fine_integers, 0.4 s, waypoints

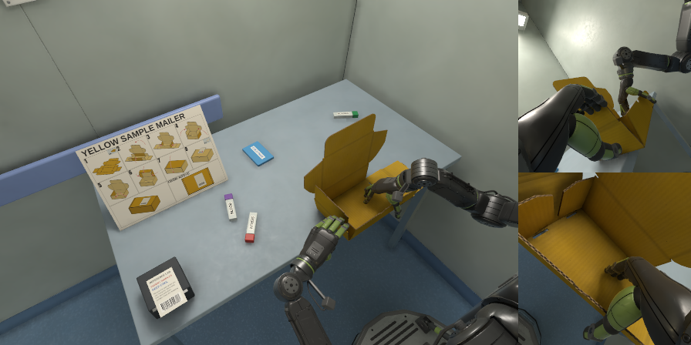R 452 -50 810, -21 -3 -98, 95 22 -21, 96, tips 16 -9 123, 21 104 125, 4 107 125, -13 107 121, -28 104 102. L 415 181 879, 26 -77 -58, -19 55 -82, 68, tips 15 -6 124, 21 -88 126, 4 -89 125, -12 -89 122, -27 -89 109. Base. Camera 123 569 1687, 59 -30 -75, -50 -87 -5
45161,-5009,80989,-18568,-23378,2359,9600,1585,-947,12275,2139,10436,12470,412,10653,12488,-1255,10665,12134,-2797,10450,10213,41524,18066,87917,-4423,26326,-13608,6786,1518,-566,12421,2136,-8835,12557,379,-8869,12541,-1247,-8893,12176,-2693,-8934,10912,0,0,0

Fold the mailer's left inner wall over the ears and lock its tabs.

44936,-5105,79450,-18464,-23032,2779,9600,1568,-761,12262,2139,10560,12450,407,10955,12533,-1251,10622,12141,-2780,10443,10205,41382,25118,83900,-4148,26755,-13173,6848,1539,-585,12418,2107,-8838,12560,377,-8931,12543,-1245,-8908,12177,-2709,-9055,10906,0,11,-3
